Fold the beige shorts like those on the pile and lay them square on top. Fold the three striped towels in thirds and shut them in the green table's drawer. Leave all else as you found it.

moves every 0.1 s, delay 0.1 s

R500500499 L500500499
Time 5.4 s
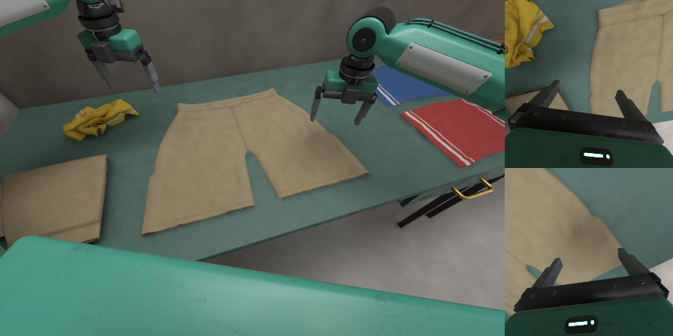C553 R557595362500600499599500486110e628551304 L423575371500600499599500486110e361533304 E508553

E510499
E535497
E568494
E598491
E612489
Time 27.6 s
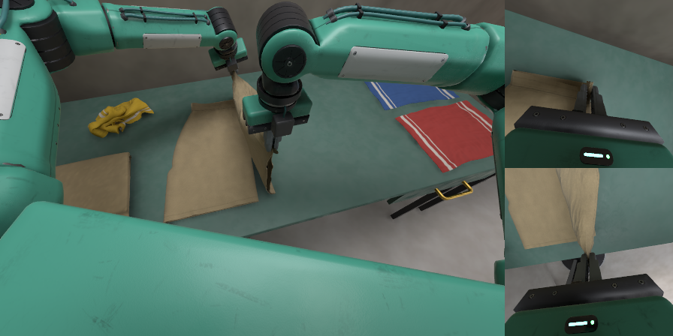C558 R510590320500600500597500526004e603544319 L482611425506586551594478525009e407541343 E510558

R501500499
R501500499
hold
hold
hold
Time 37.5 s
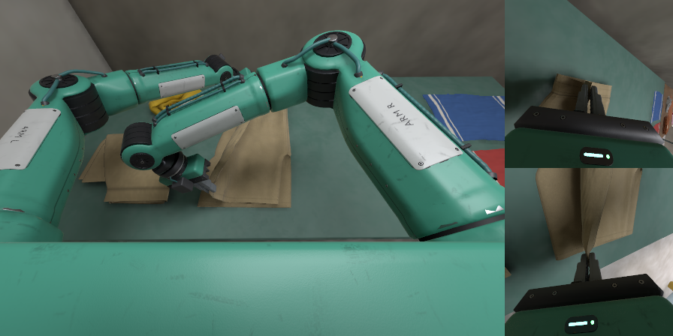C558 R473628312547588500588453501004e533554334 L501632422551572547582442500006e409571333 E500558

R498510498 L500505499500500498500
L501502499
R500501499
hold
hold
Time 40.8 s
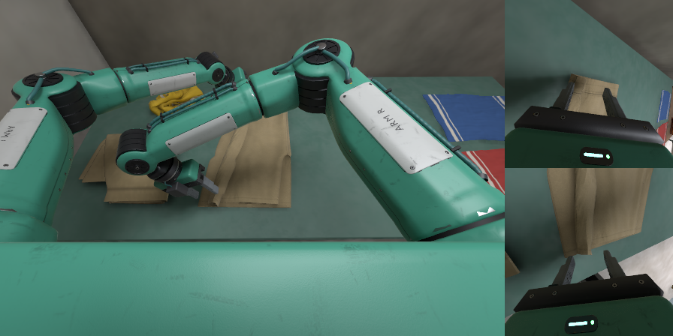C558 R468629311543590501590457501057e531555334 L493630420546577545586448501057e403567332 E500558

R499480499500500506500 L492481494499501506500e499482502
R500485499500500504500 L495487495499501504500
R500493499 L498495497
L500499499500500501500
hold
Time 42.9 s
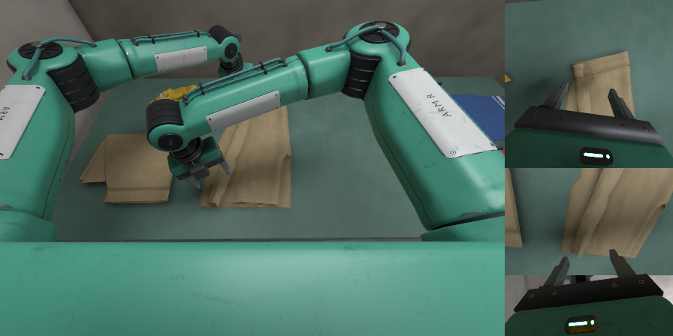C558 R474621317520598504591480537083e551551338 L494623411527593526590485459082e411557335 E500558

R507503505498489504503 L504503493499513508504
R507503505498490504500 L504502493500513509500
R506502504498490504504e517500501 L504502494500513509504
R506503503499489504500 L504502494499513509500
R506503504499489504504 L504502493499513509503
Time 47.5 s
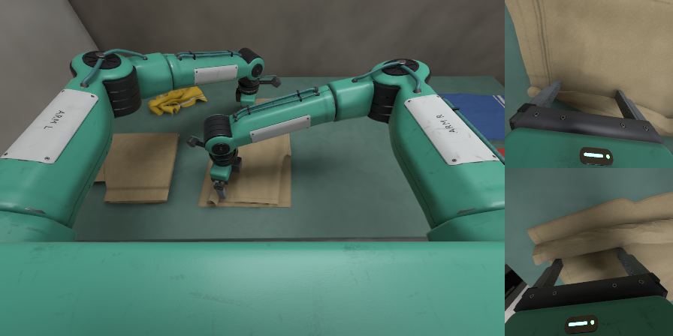C558 R480643328500600500522500598108e570566338 L496643398500600500492500400108e430562338 E500558

R486500501 L486500500
R486500500 L486500500
R486501500 L487500500
R486501501 L487500500
R487500501 L488501500e491497498
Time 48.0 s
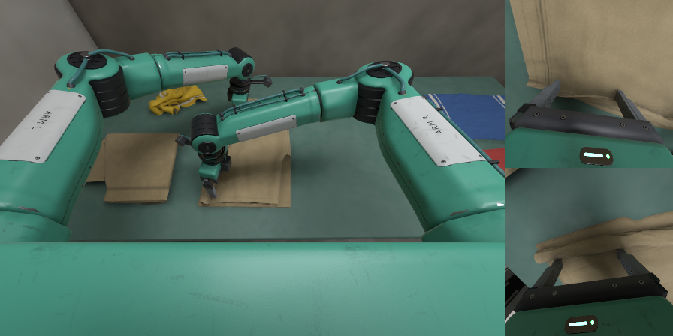C558 R473643329500600500522500598108e563567338 L488643398500600500492500400108e424562337 E500558

R489500500 L489501500
R491500500 L492500500
R494501500 L494500499
R497501500 L497500499
hold
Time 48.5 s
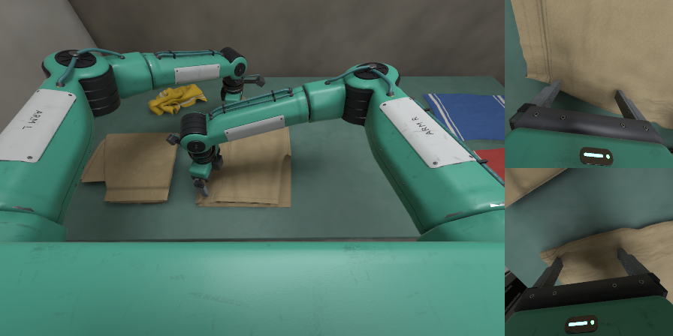C558 R467643330500600500522500598108e558568338 L483643399500600500492500400108e420561337 E500558

hold
R500500499
hold
R496500499 L499500499
R491500500e490496500 L496500499
R484500500e483497499 L493500500
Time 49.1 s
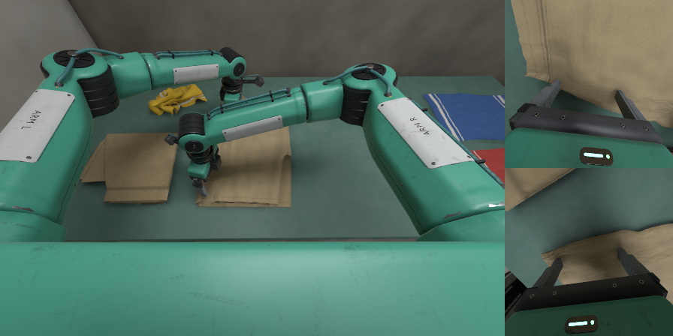C558 R466643330500600500522500598108e557568338 L483643399500600500492500400108e419561337 E500558

R479500500 L490499500
R479498500 L488496500500499500500
R485493501 L488491500500497500500
R491483501 L489483500500496500493
R496471501500500500500 L490473499500495500500
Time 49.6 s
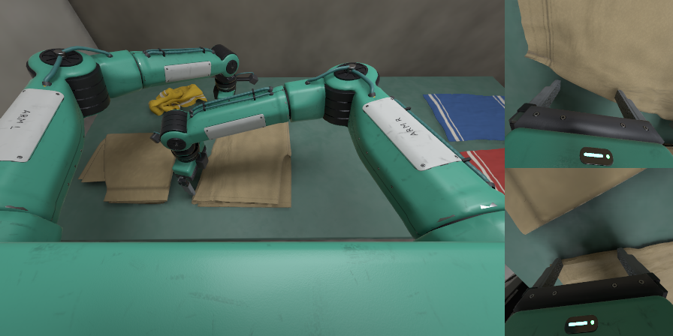C558 R457641331500600500522500598108e548567337 L477640399500600500494500400108e415560336 E500558

R499468500e500492501 L493470498500494500491e491482498
R502474500e503483502 L496475499500492500500e495483500
R506482499500499500500e505484502 L499481500500492500500
R511484500 L500483500500492500500
R516486499500498500500 L501482500500492500496
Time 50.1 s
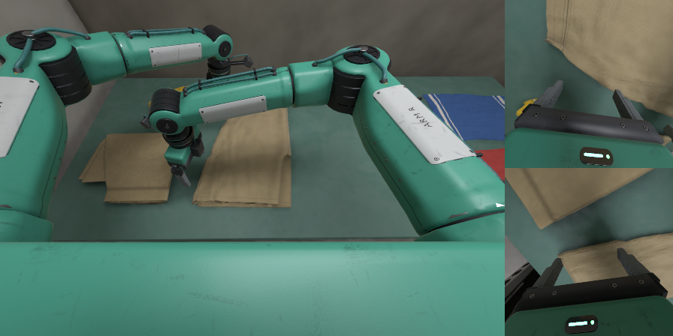C558 R457628331500600500521500598108e549560338 L474627399500600500507500400099e411553335 E500558

R522487499 L502484500500492500500
R526488499500499500500 L502486500500492500500
R531489499500499500500 L502487500500492500500
R536491500 L503488501500492500497
R540493500500499500500e539492499 L503490501500492500500
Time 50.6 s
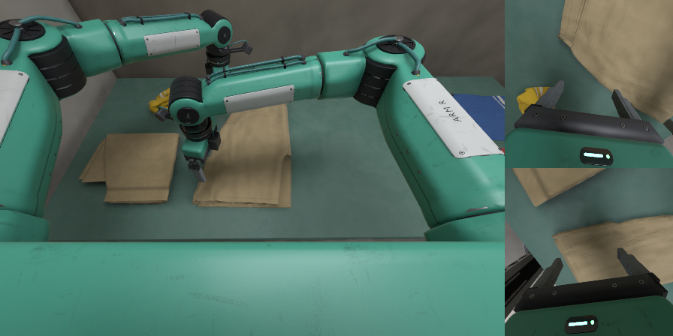C558 R471621331500600500519500598108e561556339 L475619400500600500522500402092e411549335 E500558

R540495499e538493498 L504493501500493500500
R538497499500499499500e536496496 L503495501500494500500
R531499499e530498496 L503498500500495500500
R522500499500499500500 L502499500500496500500
R514500499 L501500500500498500497
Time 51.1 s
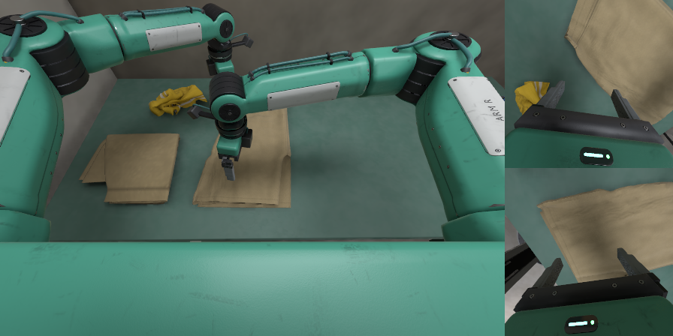C558 R489620331500600500517500598108e580554337 L476617401500600500533500406092e412548335 E500558

hold
hold
hold
hold
hold
R506500503 L501500500
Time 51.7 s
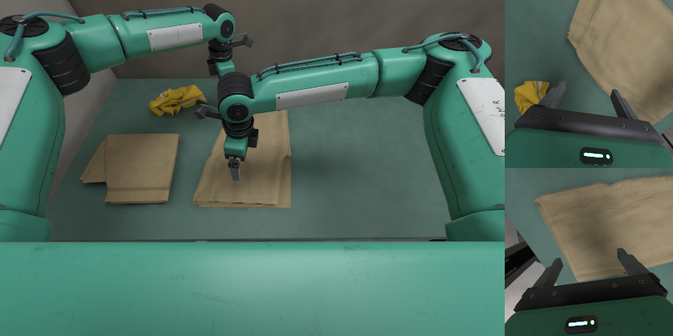C558 R492620331500600500517500599108e584554337 L477617401500600500534500406089e413548335 E500558

R512500507500499500500 L502500502
R520501512 L504501504501502500500
R526501516500498501495 L505501505501503499497
R531500521500498502500 L506501506500503499500
R533500523500497502497 L506501507500504499500
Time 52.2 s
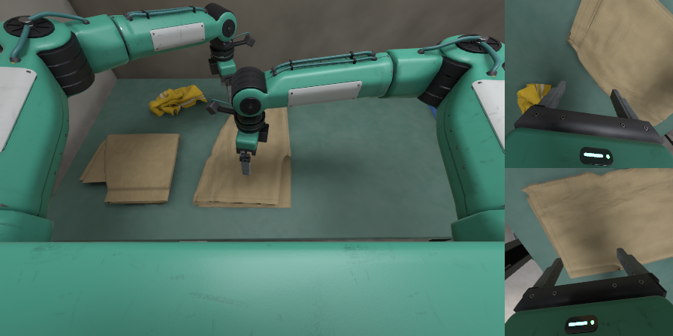C558 R500620336499600500515500599103e593554334 L478617403501600500532500405086e415548336 E500558

R533500525 L506502507500504499500
R531501526501498501496 L506502508500504499497
R529500528501497501500e524498489 L506502508501504499500
R528500528500497501497e519498491 L506502507501504498500
R524500528500498501500e514498492 L506502506500503498500
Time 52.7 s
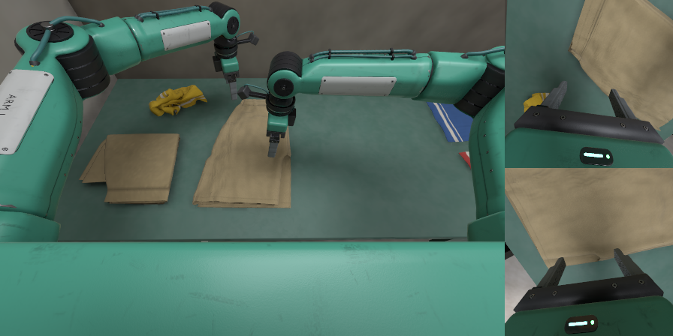C558 R516620350496600500510500599096e608554328 L481618407503600500525499403083e420550337 E500558

R521500527500498501497 L506503506500503499497
R518500529501497501500 L506504506500504499500
R515500529501497502496 L507503506501504499500
R511500529500498502500 L506503506501504499500
R507500529500498501500 L506503506500504499500
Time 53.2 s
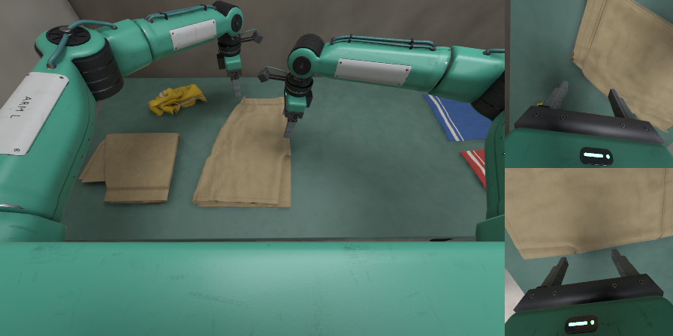C558 R527619366493600500505500600086e614554325 L484619411505600500518499402080e426552338 E500558

R503501530501498501500 L507504505500503498500
R501502531501499501496 L507505505501503498497
R499503531500499501500e482501510 L506505505501504499500
R499504533 L506506505500504499500e515504500
R499506533501499501500 L506507505500503499500
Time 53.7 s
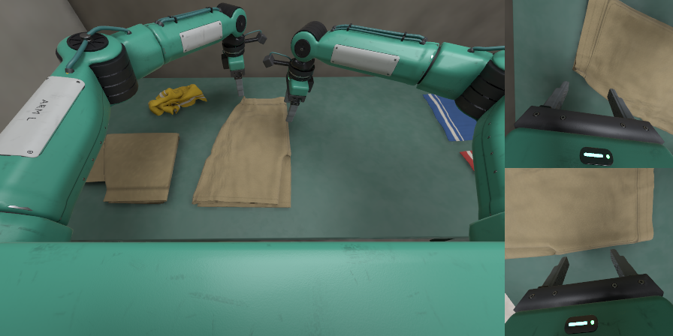C558 R529619383491600499502501600082e608555328 L488621415508600500512499401077e432555338 E500558

R499509533501499501497 L507507504501503499500
R499511534 L507508504501503499500
R498511535 L507508504501503499500
R497512535501499501500 L507509504500503499500
R497513535501499501497 L507510503500503499497
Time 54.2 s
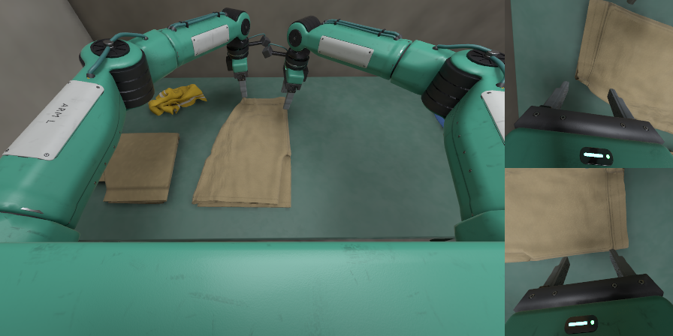C558 R529624402489599499501501600079e596559333 L492625418510600500506500400077e439558338 E500558

R497512532 L507509503501503499500
R497510527500500500500 L505508502501502499500
R497507519 L503505501500502499500
R498505512501500500500 L502503500
R499502506 L502501499
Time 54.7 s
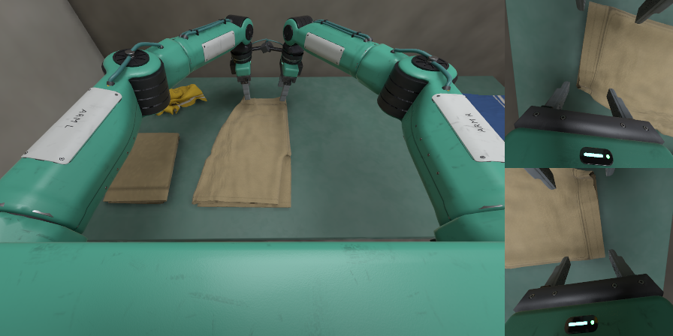C558 R527629418488599499500501600076e578564337 L495629420512599500501500400074e446562338 E500558

L500500499501500500500
hold
L499500499
R500501499 L500501498
R500506499e497503501 L500505498e503505500
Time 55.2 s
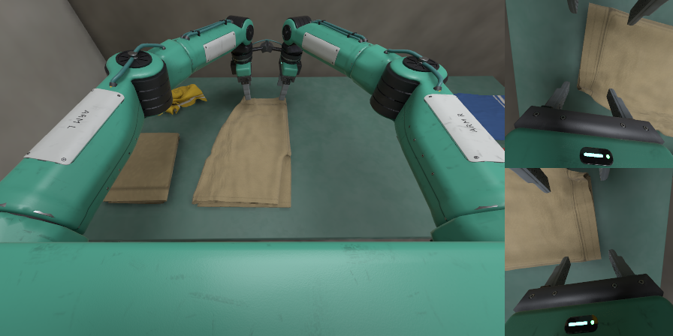C558 R527630420488599500500500600076e576564337 L495630420512599500500500400074e446562338 E500558

R500513499e497511501 L499513499e504513500
R500520499e497519500 L500520499e504521500
R500522499e497522500 L500522499e503523499
R499519499e497519500 L500519498e503519500
R500511498e498513501 L499512498e501513501
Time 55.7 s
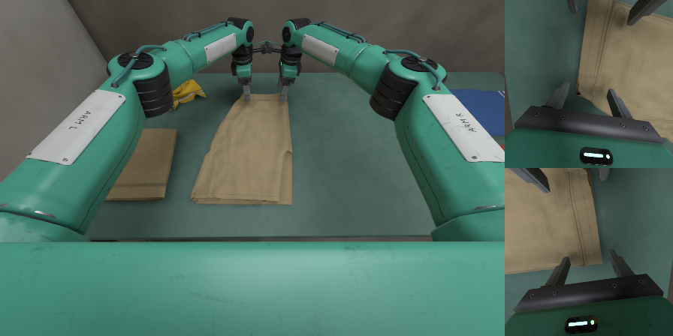C558 R527631420488599500500500600076e575565337 L495631420512599500500500400074e447563338 E500558

hold
R500499499
hold
hold
R500501499
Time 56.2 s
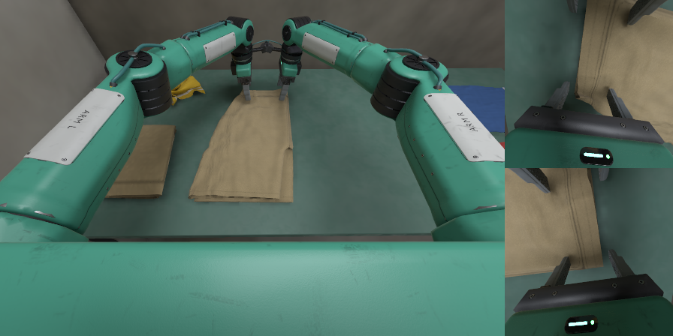C558 R527630420488599500500500600076e576564338 L495630420512599500500500400074e446562338 E500558

R500501498499499500500 L500501498499500500500
R500503498 L501502497
R500505497498500500500 L501505497498500500500
R501507497496500500500 L500507497496501500500
R501508497496499500500 L500508497496501500500
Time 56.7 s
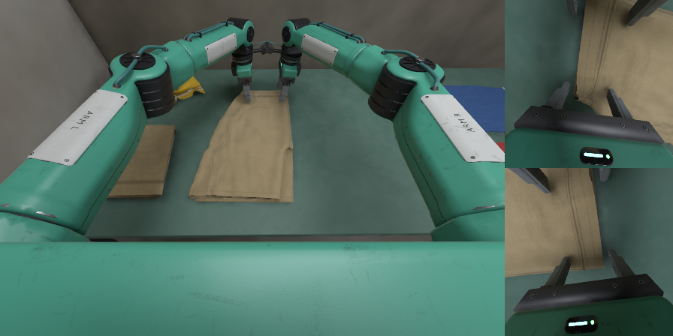C558 R527631420488599498499502600076e574565338 L495631419512599498501498400074e448563338 E500558

R500509498 L500508497498500500500
R500508498499500500500 L500507498
R500506498 L500506498500500500500
R501504499 L500504498
hold
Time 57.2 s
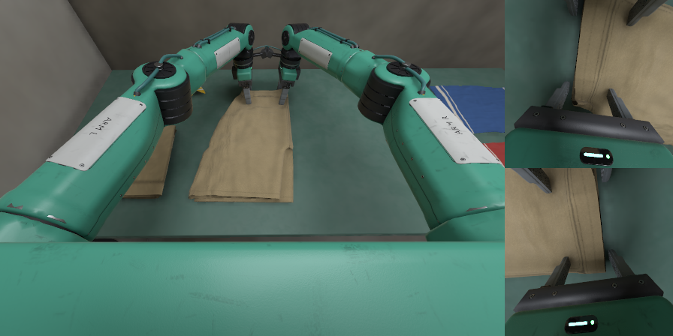C558 R527635419488599494498506600076e570567338 L496635419512599494500494400074e457566336 E500558

L499501498500500500500
hold
hold
hold
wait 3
R500503498500500500492 L499502497500500500493
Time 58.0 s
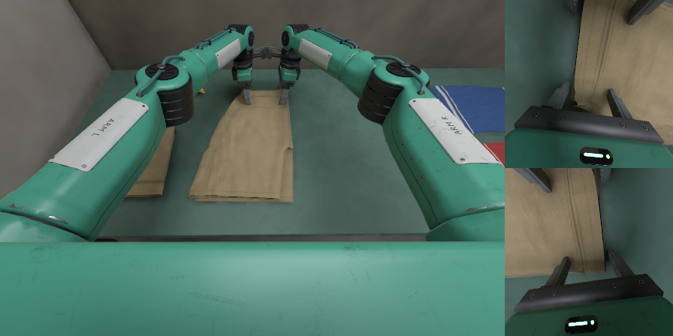C558 R527635419488599494498506600076e570567338 L496636419512599494500494400074e457567336 E500558

R500503496500500500484 L499503496500500500486
R500503495 L499502495
R501503495500500500493 L499502495500500500493
R501503495 L499503495
R501503496500500500492 L499503495500500500492
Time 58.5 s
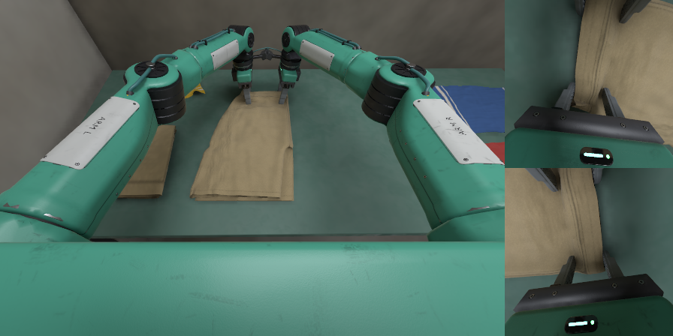C558 R527636418487599494498506600053e573568338 L496636417512599494500494400053e452566337 E500558

R500503496 L500503495
R500503496500500500493 L499503496500500500493
R500503495 L499503495
R500504496500500500492 L499504495501500500492
R501503496 L499503495
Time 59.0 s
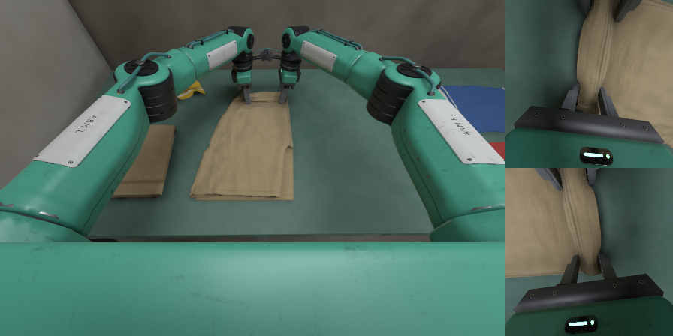C558 R527636416487599493498507600031e575568337 L496636416512599493500493400031e448566338 E500558

R501504496501500500493 L499504496500500500492
R501504495 L500504495
R501504496500500500492 L500504496500500500492
R500504496 L499504495
R500504496500500499492 L499505496500500500492
